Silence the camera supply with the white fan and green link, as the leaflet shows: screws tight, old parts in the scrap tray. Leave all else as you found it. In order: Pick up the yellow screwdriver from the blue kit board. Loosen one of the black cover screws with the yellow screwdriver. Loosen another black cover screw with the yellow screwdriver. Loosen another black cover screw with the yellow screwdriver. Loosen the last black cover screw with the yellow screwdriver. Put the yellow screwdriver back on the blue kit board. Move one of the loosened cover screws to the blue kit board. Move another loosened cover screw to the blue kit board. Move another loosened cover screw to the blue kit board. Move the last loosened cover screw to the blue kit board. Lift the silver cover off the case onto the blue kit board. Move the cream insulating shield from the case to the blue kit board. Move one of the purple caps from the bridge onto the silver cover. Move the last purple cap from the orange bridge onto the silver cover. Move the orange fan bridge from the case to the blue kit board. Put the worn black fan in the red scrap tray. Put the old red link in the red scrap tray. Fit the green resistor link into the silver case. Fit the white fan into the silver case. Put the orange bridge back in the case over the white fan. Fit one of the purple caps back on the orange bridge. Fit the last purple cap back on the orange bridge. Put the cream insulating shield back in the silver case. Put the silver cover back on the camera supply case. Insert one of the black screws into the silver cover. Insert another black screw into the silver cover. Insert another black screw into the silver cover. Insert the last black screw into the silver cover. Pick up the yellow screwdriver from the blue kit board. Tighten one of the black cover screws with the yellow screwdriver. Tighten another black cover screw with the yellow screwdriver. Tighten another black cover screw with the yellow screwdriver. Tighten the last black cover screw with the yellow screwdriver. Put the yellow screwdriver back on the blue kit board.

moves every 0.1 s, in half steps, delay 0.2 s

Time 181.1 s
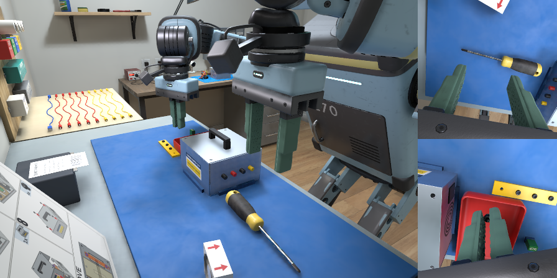C524 R478567423500600499425500566007e491515499 L519545333500600501451499587050e592509314

R487542508500530500500
R491538503500516500500
R498528500500506500500
R500516500
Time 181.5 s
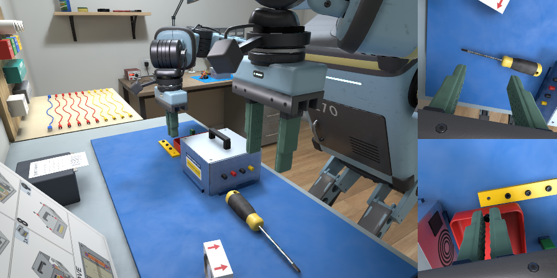C524 R474575426500600499450501587007e490518501 L519545333500600501451499587050e592509314

hold
hold
hold
R502510500
R502520500
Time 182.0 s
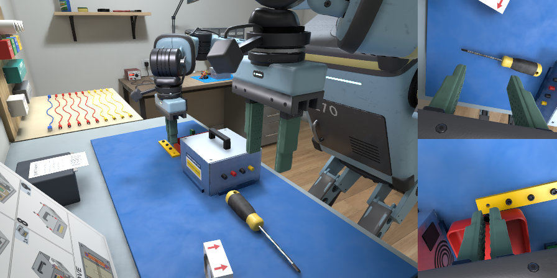C524 R473579426500600499453501588007e490520501 L519545333500600501451499587050e592509314

R500530502
R500532502e498506500
R500526500
R502518500
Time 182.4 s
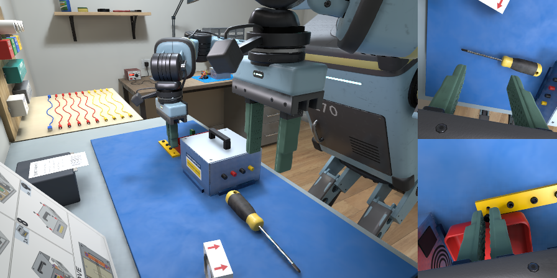C524 R473583426500600499453501588007e489522501 L519545333500600501451499587050e592509314

R502510500
hold
hold
R500502500
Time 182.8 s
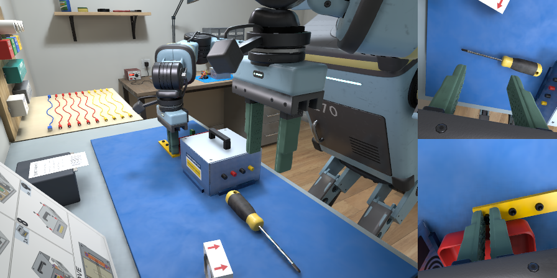C524 R473588427500600499453501588007e489523501 L519545333500600501451499587050e592509314

R500506500
hold
R500502500500500500511
hold
hold
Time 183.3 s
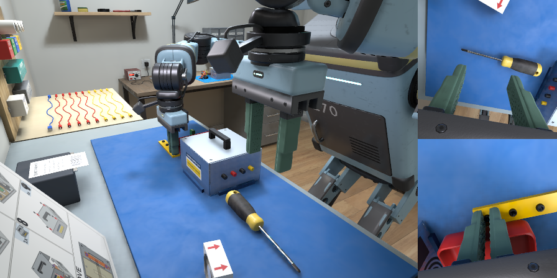C524 R473588427500600499453501588007e489523501 L519545333500600501451499587050e592509314

hold
hold
R498504500
R498506500
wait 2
R498494502 L499502504500496500500
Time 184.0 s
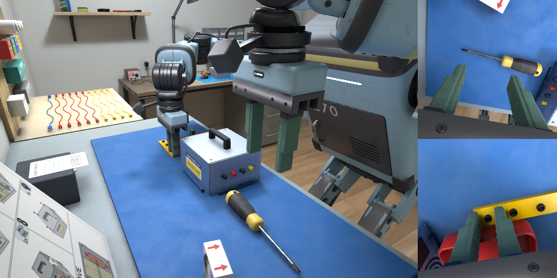C524 R474588426500600499453500588018e489523501 L519545333500600501451499587050e592509314

R498478502 L501502508500490500500
R500452500 L503504517500482500500
R502434498498496500500 L504504525500472500500
R511436496490486496500 L504506535500460500500
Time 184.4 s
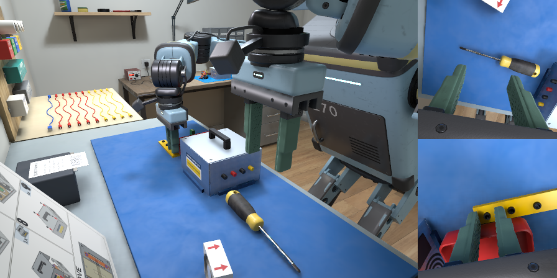C524 R473585427500600499453501588018e489523501 L519545335500600501447499585050e592509314

R517446493481474493500 L505510543500452500500
R522456491475464490500 L506512548500448500500
R526460490471460491500 L508510550500446500500
R528464489467458492500 L508510550500446500500e497486508
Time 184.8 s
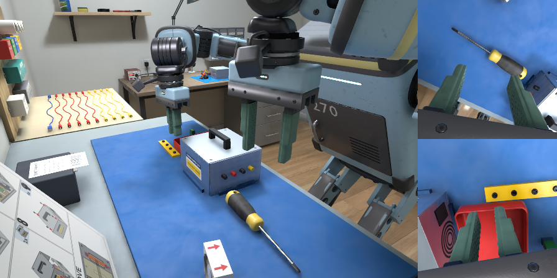C524 R476572425504599490441511580018e490519505 L520547343499600501423499564050e591509315

R528466489465458494500 L508510548500446500500
R528470489464460496500 L506510548502444500500
R528472489464460498500 L506512548502444500500
R526472488463462502500e507514532 L508510548500446500500
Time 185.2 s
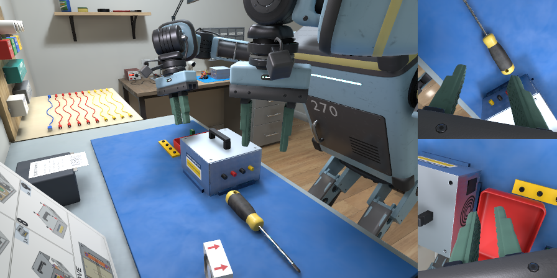C524 R482564423515594468420531552018e491522513 L522549354499600500404499527050e590506316

R528472491461464504500 L508510548500446498500
R528472491459464505500 L506510548500446500500
R528474491458466507500 L506510546500448500500
R528472491458468509500 L506508537502458500500e491484515
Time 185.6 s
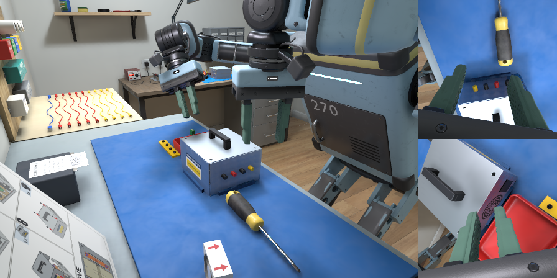C524 R489557421526582449409539516018e493526521 L524552364500600501401500486050e587504319

R528472491458468511500 L505506529502466500500
R528474491457470513500 L503504519500476500500
R526474490455474513500 L500502512500488500500
R526476492455476515500 L499502506500494500500
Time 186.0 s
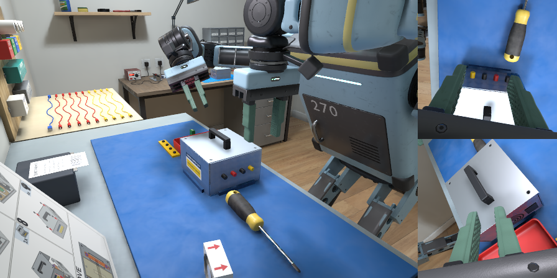C524 R495551418535565432407531481018e495533527 L525553372499600501410499457050e585501322

R524476492459480515500
R519480493465484512500
R517484495472488511500
R511490498481492507500
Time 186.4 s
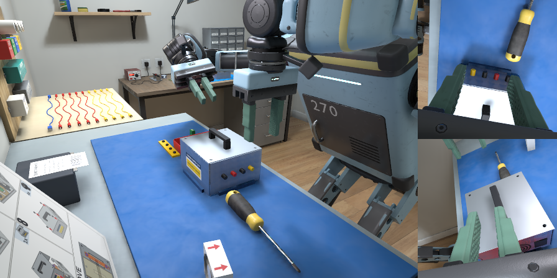C524 R500546416541546421409510459018e497539532 L525554373499600500412499453050e584501323

R506494499487496504500
hold
hold
hold
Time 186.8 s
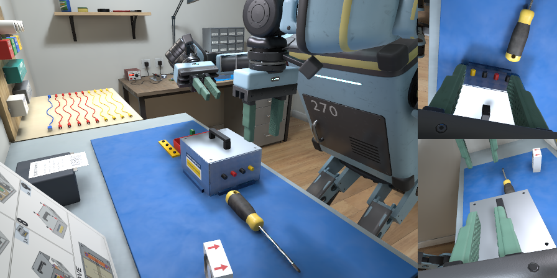C524 R502544416543537418411499454018e498543533 L525554373499600501412500453050e584501323

hold
B501496500
B502490501
B503483502
B504476502
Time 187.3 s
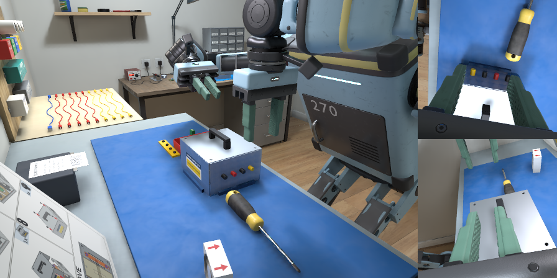C524 R502544416543537418411499454018e498543534 L524554374499600501412499453050e584501323

B504471502
B505468503
B506468503
L500500500 B506468503
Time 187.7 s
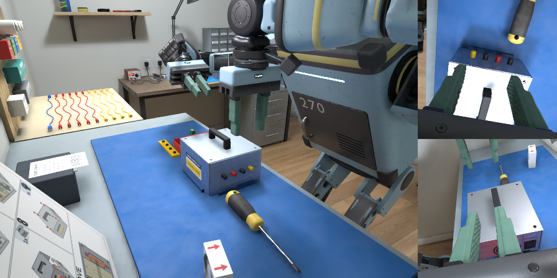C524 R495544425543537418412500453018e491543541 L518554382499600501412500452050e579501331

B505470502
B504474502
B503480502
B502486501
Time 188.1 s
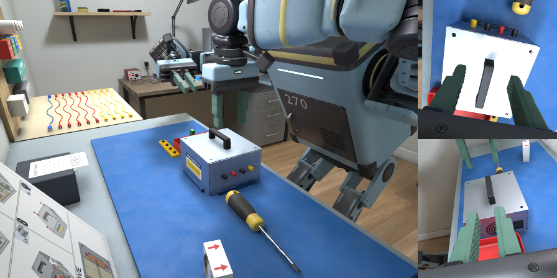C524 R486544435544537418412500453018e482543551 L510554393499600500413500452050e571501342

B501493500
hold
hold
hold
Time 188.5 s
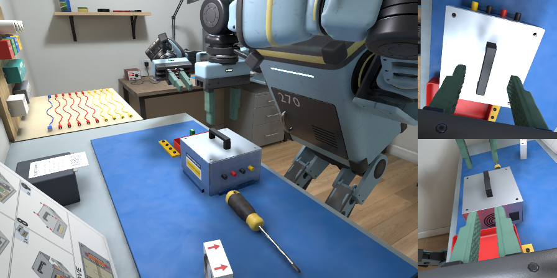C524 R483544439544537418412500452018e477543556 L507554397499600500413500451050e567501347

hold
hold
hold
hold
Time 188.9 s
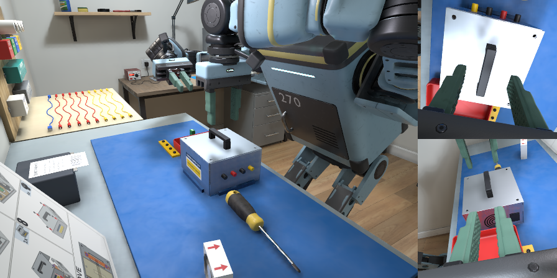C524 R484544439544537418412500452018e478543556 L507554397499600501413500451050e567501347

R500500500500500500481 L500500498500500500490
R500500500500498500500 L500500498
L500500498
hold
R502500500
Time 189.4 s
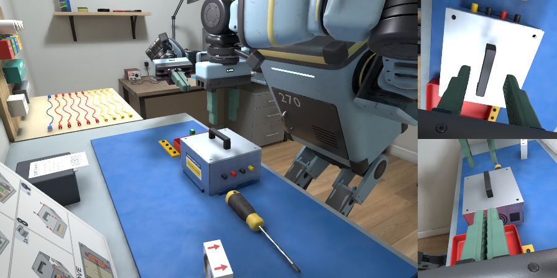C524 R484544439544537419412500452000e477543556 L507554396499600501413500451040e567501347

hold
hold
hold
L500512500
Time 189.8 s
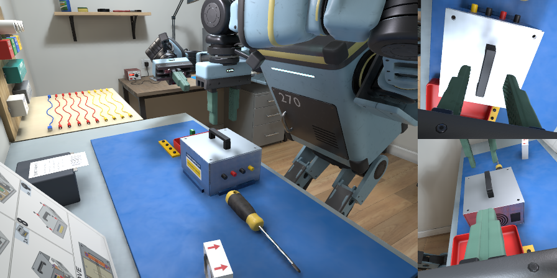C524 R484544439545537419412500452000e477543556 L507554396499600501413500451040e567501347

L500528502
L500542502
L500550500
L500546500
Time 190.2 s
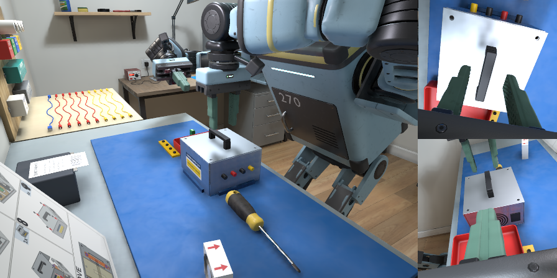C524 R484544439545537419412500452000e477543556 L507558396499600500413499451040e567502347

L500532500
L498516500
hold
L500500500
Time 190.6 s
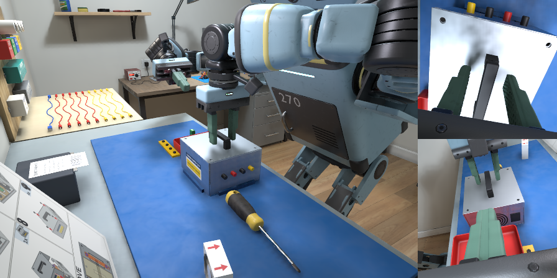C524 R484544439545537419412500452000e477543556 L507566396499600500413500451040e566507346

L502500500500498500460
hold
hold
hold
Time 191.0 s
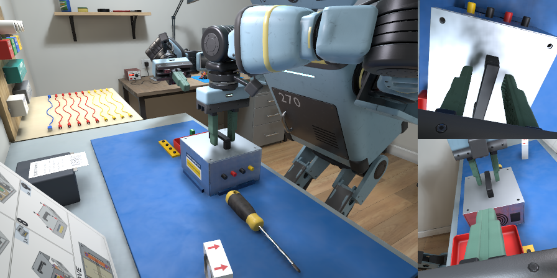C524 R484544439545537419412500452000e477543556 L507567396499600501413500450029e566507345

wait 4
L498494500
L498490500
L500486502
R500500500 L500486500
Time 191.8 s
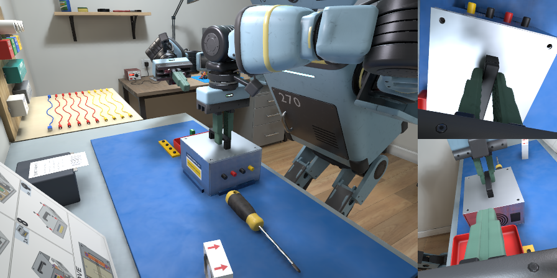C524 R484544439545537419412500452000e477544556 L507566396499600500413500450013e566507345

hold
L500496500
hold
hold
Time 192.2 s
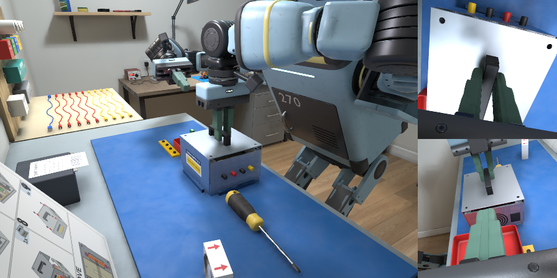C524 R484544439545537419412500452000e477543556 L507564396499600500413500451013e566506346

L500486500
L500472500
L500450500e505474509
L500434500e508464512
L500426500
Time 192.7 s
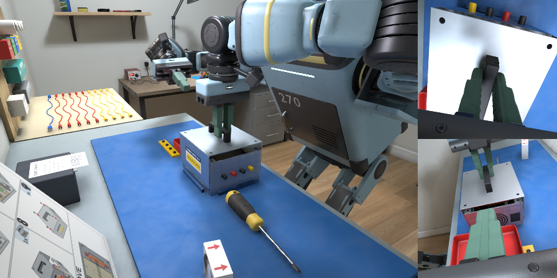C524 R484544439545537419412500452000e477544556 L507561396499600501413500450013e566505346

L498426498
L491428494
L480428488
L456436474
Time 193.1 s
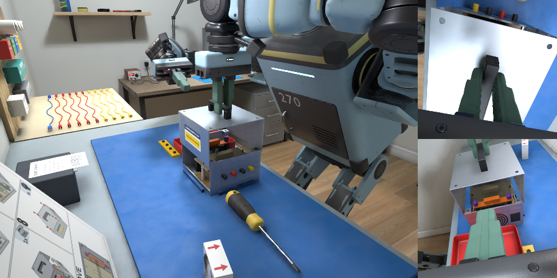C524 R484544439545537419412500452000e477543556 L507546396499600501413500450013e568498348

L431448462e470486535
L415472453e455498541
L407498448e446514542
L411534451e445528537
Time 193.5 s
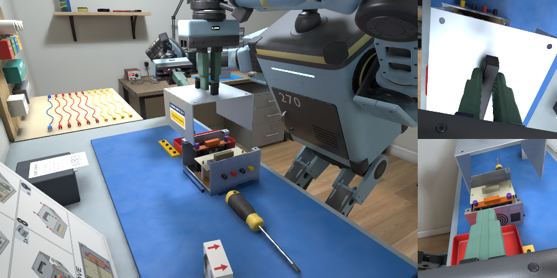C524 R484544439545537419412500452000e477544556 L498533391500600501413500451013e564494354

L420562456
L441578468
L461586479
L478588488
